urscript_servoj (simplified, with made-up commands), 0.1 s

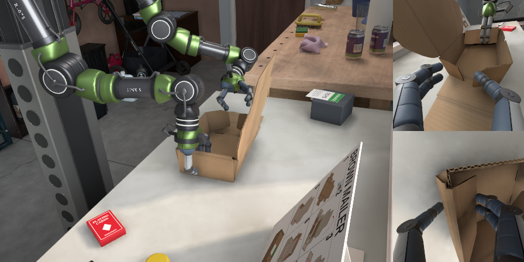R joints -11 9 82 -16 -93 -79, 512 -114 42, 0 40 -92, 0 92 40, 57, tips 0 -36 145, 12 39 147, -12 39 147. L joints 23 17 54 52 -114 -37, 531 179 93, 42 -86 -30, -90 -35 -26, 58, tips 0 39 146, 12 -37 147, -12 -37 147. Torso joints 735. Base. Camera 884 -858 607, -39 78 -49, 91 40 -8
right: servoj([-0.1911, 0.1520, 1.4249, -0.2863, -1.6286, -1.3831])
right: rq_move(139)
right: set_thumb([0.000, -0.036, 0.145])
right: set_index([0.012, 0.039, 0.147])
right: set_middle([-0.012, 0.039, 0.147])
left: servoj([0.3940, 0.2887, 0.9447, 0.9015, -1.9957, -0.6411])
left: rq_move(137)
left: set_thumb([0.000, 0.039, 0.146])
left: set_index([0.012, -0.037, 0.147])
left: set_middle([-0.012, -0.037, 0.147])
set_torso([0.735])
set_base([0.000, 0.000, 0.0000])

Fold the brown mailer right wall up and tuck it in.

right: rq_move(168)
right: set_thumb([0.000, -0.031, 0.145])
right: set_index([0.012, 0.033, 0.146])
right: set_middle([-0.012, 0.033, 0.146])
left: servoj([0.3493, 0.2616, 0.9190, 0.9154, -1.9250, -0.6515])
left: set_thumb([0.000, 0.038, 0.146])
left: set_middle([-0.012, -0.037, 0.146])
set_base([0.000, 0.000, 0.0001])
